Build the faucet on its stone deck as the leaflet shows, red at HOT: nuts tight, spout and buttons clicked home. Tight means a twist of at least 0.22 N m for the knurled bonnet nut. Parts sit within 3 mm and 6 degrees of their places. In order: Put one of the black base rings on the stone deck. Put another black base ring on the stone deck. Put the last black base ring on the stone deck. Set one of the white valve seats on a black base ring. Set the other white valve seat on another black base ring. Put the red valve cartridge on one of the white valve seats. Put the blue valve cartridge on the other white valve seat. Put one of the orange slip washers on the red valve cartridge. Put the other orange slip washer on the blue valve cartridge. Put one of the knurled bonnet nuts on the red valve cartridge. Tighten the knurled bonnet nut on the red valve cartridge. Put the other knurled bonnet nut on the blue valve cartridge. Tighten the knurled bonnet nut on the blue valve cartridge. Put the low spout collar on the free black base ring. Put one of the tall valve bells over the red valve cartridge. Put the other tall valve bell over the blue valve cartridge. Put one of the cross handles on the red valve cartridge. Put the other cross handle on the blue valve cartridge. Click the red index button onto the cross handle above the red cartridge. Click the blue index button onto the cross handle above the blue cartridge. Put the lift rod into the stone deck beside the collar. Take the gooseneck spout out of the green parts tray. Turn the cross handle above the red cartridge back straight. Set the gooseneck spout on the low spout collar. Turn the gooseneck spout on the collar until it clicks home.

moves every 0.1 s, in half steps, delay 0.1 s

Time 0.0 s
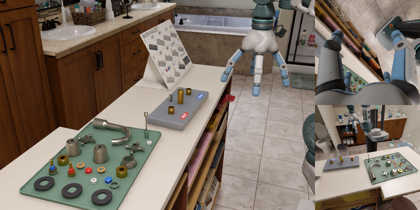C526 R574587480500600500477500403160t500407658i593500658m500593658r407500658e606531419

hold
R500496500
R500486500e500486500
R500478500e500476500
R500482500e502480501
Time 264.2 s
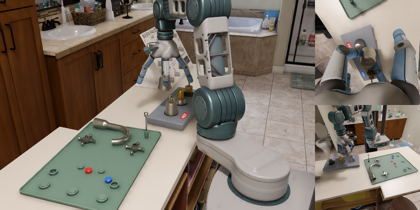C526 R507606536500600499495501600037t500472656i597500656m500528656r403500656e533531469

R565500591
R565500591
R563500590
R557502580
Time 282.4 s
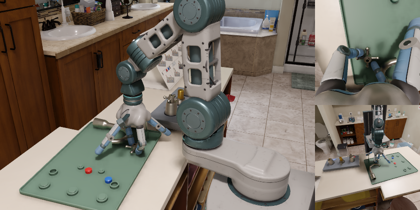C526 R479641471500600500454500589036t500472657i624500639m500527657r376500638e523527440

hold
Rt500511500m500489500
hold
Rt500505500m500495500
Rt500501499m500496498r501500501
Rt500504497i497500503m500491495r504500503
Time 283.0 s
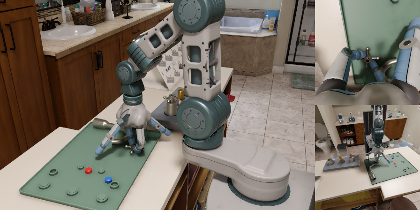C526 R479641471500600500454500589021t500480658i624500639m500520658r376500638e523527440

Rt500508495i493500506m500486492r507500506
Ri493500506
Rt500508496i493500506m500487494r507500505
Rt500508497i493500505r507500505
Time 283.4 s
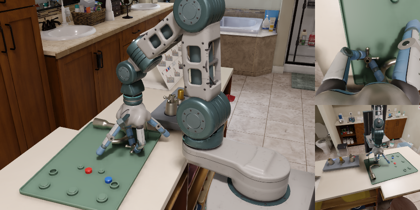C526 R479641471500600500454500589019t500480656i619500643m500518656r382500643e523527440

Ri493500505r507500505
Ri493500505r507500505
R500490500i493500505r507500505
R500474500i493500504r507500504
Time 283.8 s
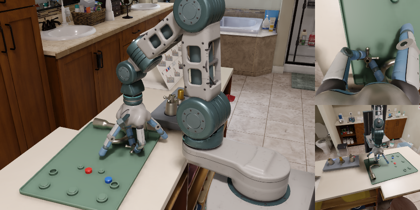C526 R479641471500600500454500589019t500481656i611500649m500519656r389500648e523527440

R500448500i497500502r507500504e535498485
R500424500i500500499
R506406510i498500501r506500503
R514400525
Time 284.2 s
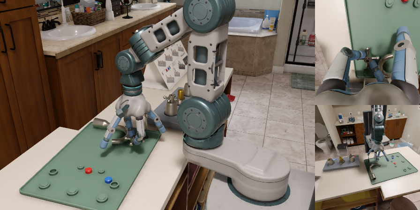C526 R479631471499600500454500589019t500481656i606500652m500519656r397500653e530527436

R526410550498502499500i495500503r504500502
R538432574498504499500
R547458591
R552478598501504498500
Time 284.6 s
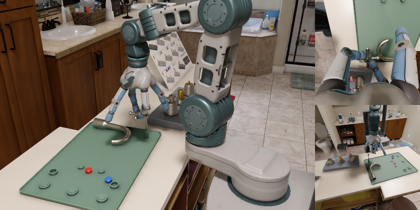C526 R484612481499600500455500589019t500481656i602500654m500519656r401500655e537527435

R556490600501504498500
R555494602500504500500
R555492602500504500500
R556492600501504498500
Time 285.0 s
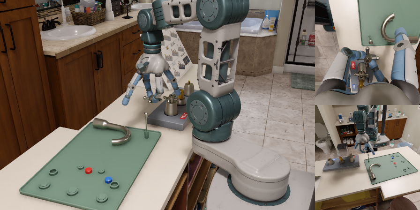C526 R495609502499600499457500591019t500481656i601500655m500519656r402500656e537527446

R554492599503504499500
R553492601502504501500
R554492599502504501500
R554494599502504501500
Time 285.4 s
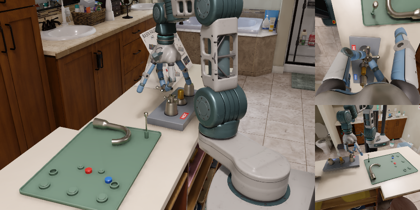C526 R507607524500600499460501592018t500481656i601500655m500518656r402500656e537528460

R554492599503504499500
R553492601501504498500
R553494601500504500500
R553496601502504501500
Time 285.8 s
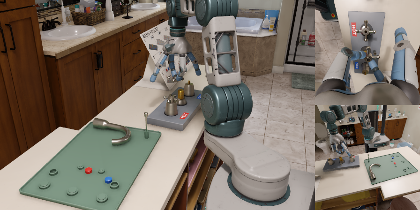C526 R518605545500600499462501593018t500481656i601500655m500518656r402500656e539533477

R551502595
R547514586503504499500
R538526570
R524538549
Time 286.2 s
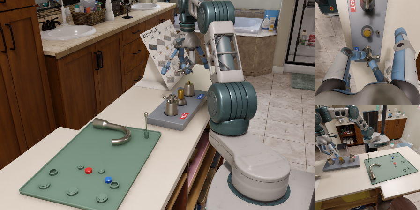C526 R529606565500600499465501594018t500481656i601500655m500518656r402500656e543543495

R511536526
R504526509
R500514500
R498506499
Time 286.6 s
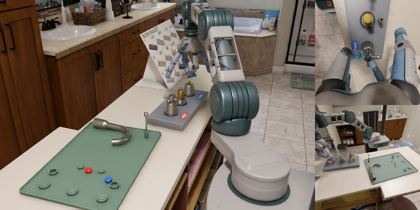C526 R533613573500600499465501594018t500481656i601500655m500518656r402500656e544549502

hold
hold
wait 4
R502500501
R504506502
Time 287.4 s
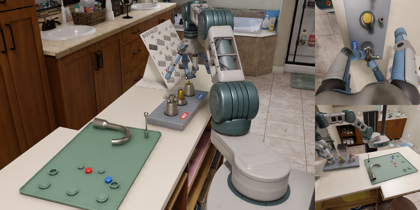C526 R532614572500600500465500594018t500481656i601500655m500518656r402500656e544548501

R504510500
R504510500
R504508502
R502510501
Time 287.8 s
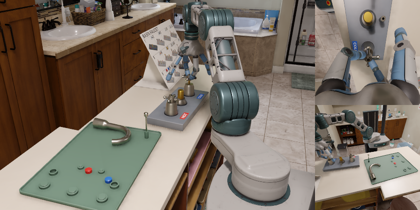C526 R533616573500600500465500594018t500481656i601500655m500518656r402500656e544549502

R500512500
R498512499
R500512500
R502510501
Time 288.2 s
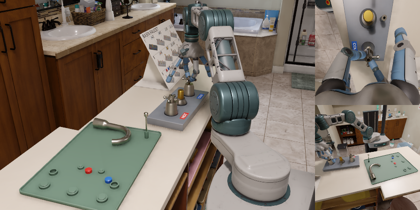C526 R533619573500600500465500594018t500481656i601500655m500518656r402500656e544549502

R500508500
R500504500
hold
hold
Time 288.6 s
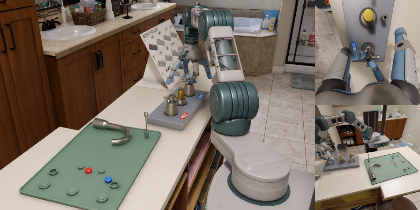C526 R533620573500600500465500594018t500481656i601500655m500518656r402500656e544549502

Rt500504498m500493497
Rt500501500m500499500
Rt500498500m500502500
Rt500497500m500503500
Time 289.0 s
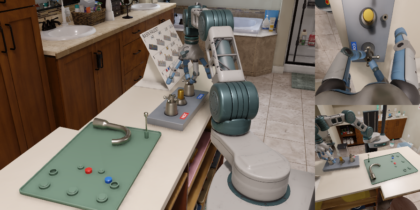C526 R533620573500600500465500594018t500481656i601500655m500518657r402500656e544549502

hold
hold
R500492500i505500497m500502500r494500497
R498476499t500499501i513500492m500503501r485500491
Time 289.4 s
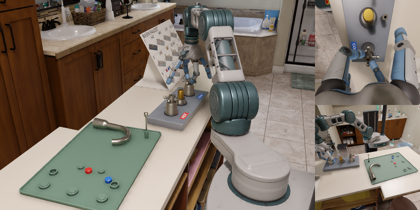C526 R533620573500600500465500594024t500478656i601500655m500521657r402500656e544549502

R491460486500502500500i517500488r485500491
R476450465500504500500t500498501i516500488r486500491
R458452439500506500500i510500492m500502500r487500491
R444468418500506500500i508500494r489500491
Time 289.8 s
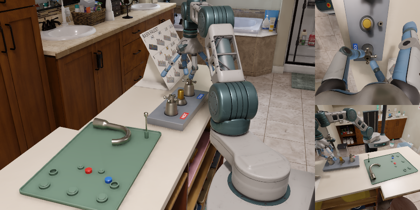C526 R530612568500600500467500594028t500476657i618500643m500523657r386500646e543546498

R438486408500508500500m500501500
R436496407498510499500i503500497
R436502407497510501500r498500498e481468429
R436504407497510501500e485472431
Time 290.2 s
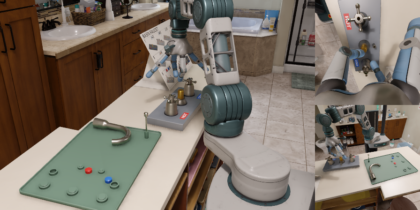C526 R517609549500600501474499596030t500476657i624500638m500525657r377500639e538535481

R437504405498510499500e483478430
R433504404498510499500
R432504405497510501500
R436504407499512502500
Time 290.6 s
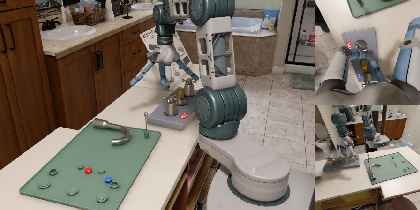C526 R503610528500600500481500598030t500476657i624500638m500525657r376500639e534530466

R436504407500512500500
R434504406498512499500
R434504406497512501500
R437504405497512501500
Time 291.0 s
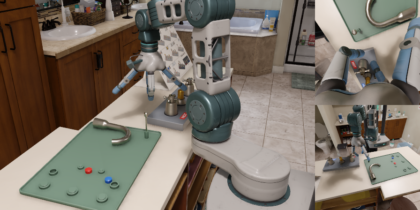C526 R489611508500600501490499600030t500476657i624500638m500525657r376500638e531528452

R437504405498512499500
R436504407500510500500
R436504407500510500500
R436504407499510502500
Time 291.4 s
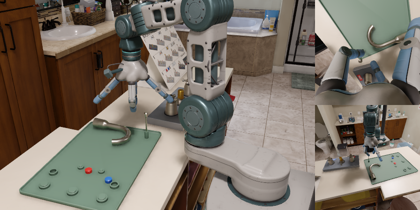C526 R476612488500600501499499600030t500476657i624500638m500525657r376500638e528527441

R434504406497510501500
R434504406498510499500
R436506407500510500500
R436510407499510502500
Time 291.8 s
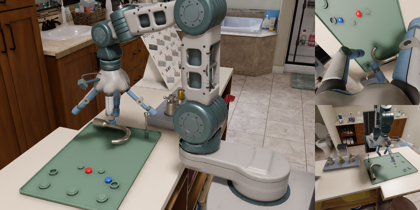C526 R462613467500600500507500600030t500476657i624500638m500525657r376500638e523527433

R439518411499508502500
R441534414500508500500
R449550425500508500500
R465564447
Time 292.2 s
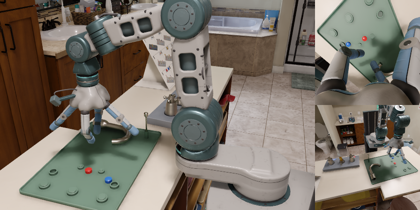C526 R449618448501600500514500599030t500476657i624500638m500525657r376500638e515528427

R481566472499502502500
R492558489
R498542499
R502524501
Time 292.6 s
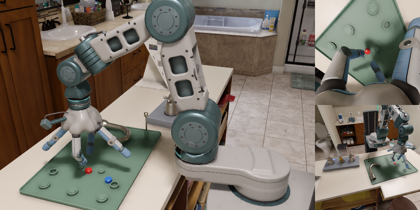C526 R446631442501600500516500599030t500476657i624500638m500525657r376500638e506530425

R501510503
hold
R500500500
hold
hold
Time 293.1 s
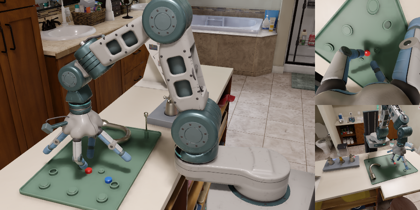C526 R446634442500600500516500599030t500476657i624500638m500525657r376500638e504530426

hold
R500510500
R502520501
R502528501
R502530501
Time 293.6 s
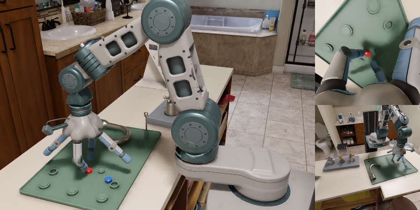C526 R446636442500600500516500599030t500476657i624500638m500525657r376500638e503530426

R500526500
R501518498
R500510500
hold
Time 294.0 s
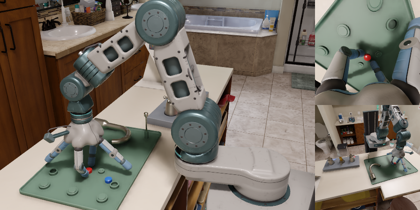C526 R446641442500600500516500599030t500476657i624500638m500525657r376500638e500531427

hold
Rt500505500m500495500
hold
hold
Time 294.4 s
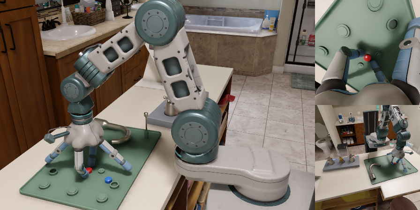C526 R446641442500600500516500599027t500477658i624500638m500523657r376500638e500531427

Rt500506500m500495500
Rt500504498i499500501m500496498r501500500
Rt500506497i496500504m500494497r504500503
Ri494500505m500494497r506500506
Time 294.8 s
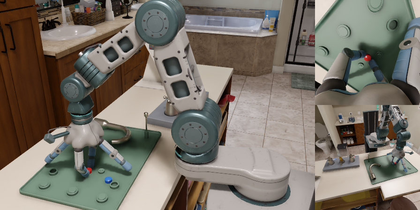C526 R446641442500600500516500599018t500481657i624500639m500518657r377500639e500531427

Rt500504499i493500506r507500505
Rr507500505
Ri494500505r507500505
Rr506500504
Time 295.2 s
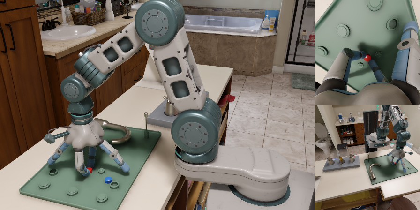C526 R446642442500600500516500599016t500482657i617500644m500517656r385500645e500531427

hold
Ri500500499r505500503
hold
hold
R503484504r502500502
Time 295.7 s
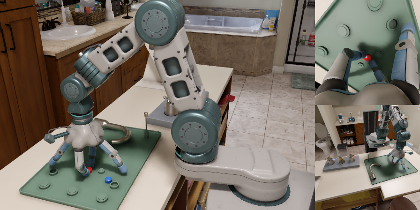C526 R446641442500600500516500599016t500482657i614500647m500518656r391500649e500531427

R509466509
R524452531500496500500
R543448552500494500500
R556452570500492500500
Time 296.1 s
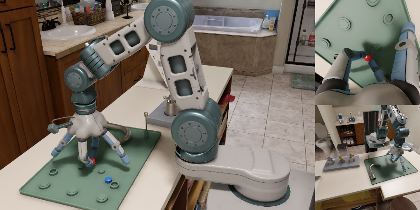C526 R449634447500600500514500599016t500482657i614500646m500518656r393500651e505530427

R563456578500492500500
R565460582500490500500e557492528
R567462583500490500500
R568462586499490497500
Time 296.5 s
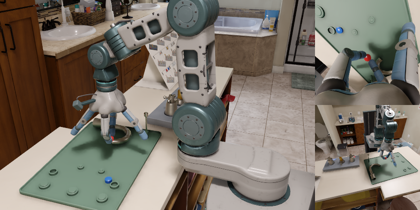C526 R463624464499600500507500600016t500482657i614500646m500518656r393500651e519527432

R567462583499490497500
R565462582501490498500
R566462585500488500500
R566462585500488500500
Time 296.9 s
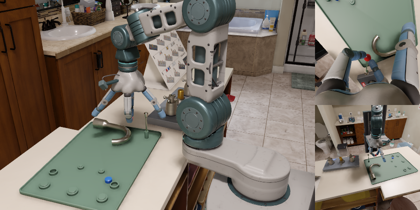C526 R477616482499600500499500600016t500482657i614500646m500518656r393500651e528527437

R566462585501488498500
R567462583501490498500
R567462583501490498500
R566464585500490500500
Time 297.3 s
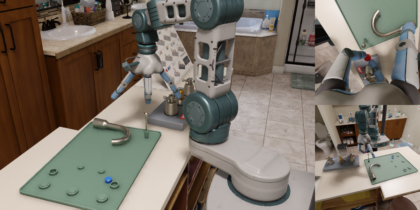C526 R491608500499600500490500600016t500482657i614500646m500518656r393500651e534527443

R566466585500492500500
R567476583501492498500
R563492578501492498500
R549520562
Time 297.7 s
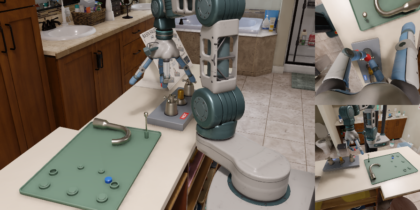C526 R505602518499600500483500599016t500482657i614500646m500518656r393500651e537527453

R532540542500496500500
R515542519
R506534506
R500520500
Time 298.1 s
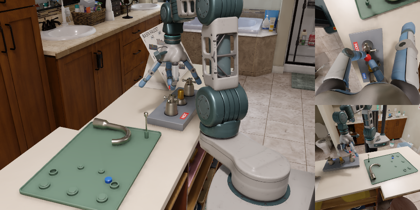C526 R511609526499600499481501598016t500482657i614500646m500518656r393500651e538528461

hold
hold
hold
hold
R500500500
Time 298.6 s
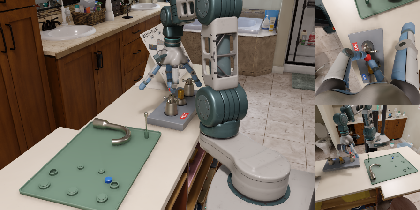C526 R511611526500600500481500598016t500482657i614500646m500518656r393500651e538528461

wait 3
R500510500
R501520498
R501522498
R501518498
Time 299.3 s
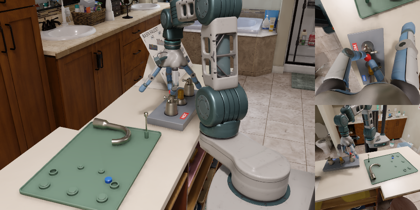C526 R511614526500600499481500598016t500482657i614500646m500518656r393500651e537528462

R500516500
R500514500
R500508500
hold
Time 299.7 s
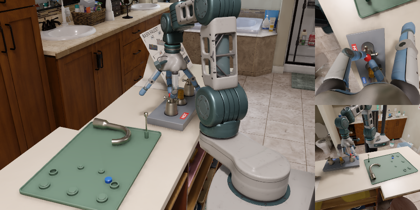C526 R511616526500600500481500598016t500482657i614500646m500518656r393500651e537529463

hold
R500504500t500506498m500490496r501500500
R500508500t500509496i498500501m500485493r503500501
R500510500i497500502r504500502
R500510500i496500503r506500503
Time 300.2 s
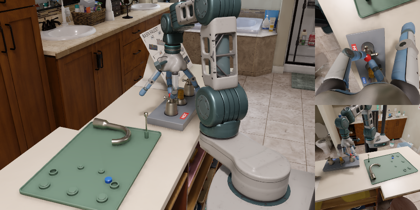C526 R511617526499600500481500598015t500483657i614500647m500517656r395500652e537529463

Ri493500505r506500503
hold
R500504500i498500501r504500502
R500500500
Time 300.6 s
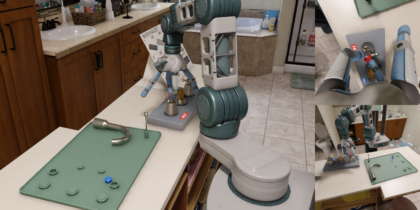C526 R511617526499600500481500598015t500483657i607500651m500517656r400500654e537529463

R500496500
R500494500i498500501
Ri495500503
hold
